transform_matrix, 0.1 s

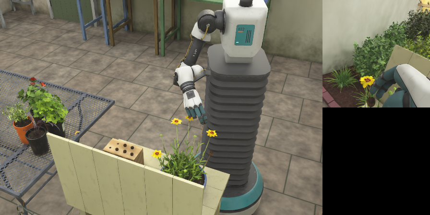R 476 -204 379, 31 38 -87, 94 3 35, 23, tips 15 28 124, 23 66 125, 6 66 125, -10 40 66, -21 39 59. Base. Camera 1596 -292 1269, -80 -7 -59, -7 100 -2
matrix: -0.158 0.938 0.310 0.476 0.923 0.028 0.384 -0.204 0.351 0.346 -0.870 0.379; gripper: 0.023; thumb: 0.015 0.028 0.124; index: 0.023 0.066 0.125; middle: 0.006 0.066 0.125; ring: -0.010 0.040 0.066; little: -0.021 0.039 0.059
base: 0.000 0.000 0.000

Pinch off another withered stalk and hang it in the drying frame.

matrix: -0.157 0.938 0.310 0.479 0.924 0.028 0.382 -0.201 0.350 0.347 -0.870 0.372; ring: -0.010 0.040 0.065; little: -0.021 0.039 0.060
